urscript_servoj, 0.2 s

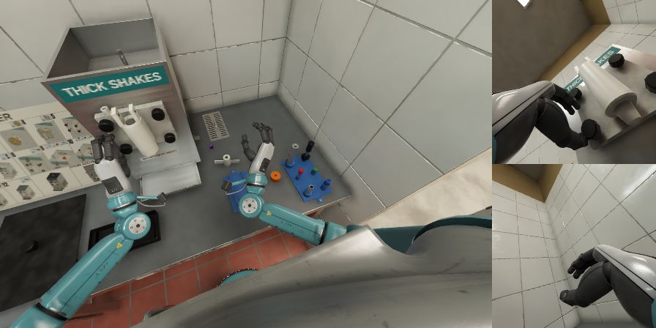R joints 13 15 -45 93 -101 -77 156, 511 -180 934, 100 0 0, 0 -77 64, 35, tips 15 22 125, 24 72 126, 7 72 125. L joints 25 30 -52 88 -107 -66 135, 567 198 964, 100 0 -1, -1 -8 -100, 46, tips 8 -10 124, 24 -72 125, 7 -72 125. Torso joints 300. Base. Camera 139 -24 1344, 53 -20 -82, -35 -94 0
servoj([0.2192, 0.2563, -0.7880, 1.6166, -1.7543, -1.3481, 2.7278]) # right
rq_move(161) # right
set_thumb([0.015, 0.022, 0.125]) # right
set_index([0.024, 0.072, 0.126]) # right
set_middle([0.007, 0.072, 0.125]) # right
servoj([0.4322, 0.5298, -0.9005, 1.5444, -1.8745, -1.1432, 2.3600]) # left
rq_move(132) # left
set_thumb([0.008, -0.010, 0.124]) # left
set_index([0.024, -0.072, 0.125]) # left
set_middle([0.007, -0.072, 0.125]) # left
set_torso([0.300])
set_base([0.000, 0.000, 0.0000])

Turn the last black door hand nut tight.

servoj([0.2174, 0.2588, -0.7871, 1.6182, -1.7535, -1.3485, 2.7305]) # right
set_thumb([0.014, 0.022, 0.125]) # right
servoj([0.4380, 0.5071, -0.9024, 1.5604, -1.8726, -1.1337, 2.3265]) # left
rq_move(174) # left
set_thumb([0.014, -0.026, 0.123]) # left
set_index([0.024, -0.071, 0.125]) # left
set_base([0.000, 0.000, -0.0001])
